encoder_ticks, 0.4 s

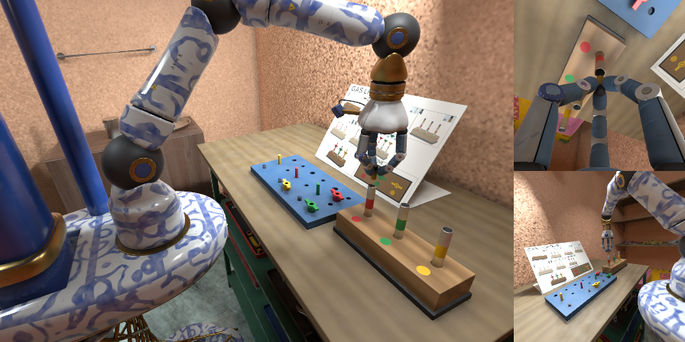R joints -16 36 -53 88 30 72 -42, 524 -162 183, 0 1 -100, 100 1 0, 7, tips 0 -10 146, 11 7 146, -10 6 146. Torso joints 526. Base. Camera 102 -544 456, 33 83 -45, 92 -40 -6
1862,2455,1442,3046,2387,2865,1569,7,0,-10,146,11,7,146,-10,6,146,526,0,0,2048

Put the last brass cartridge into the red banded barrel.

1858,2461,1445,3061,2387,2842,1570,0,0,-2,142,0,0,139,-1,1,140,526,0,0,2048
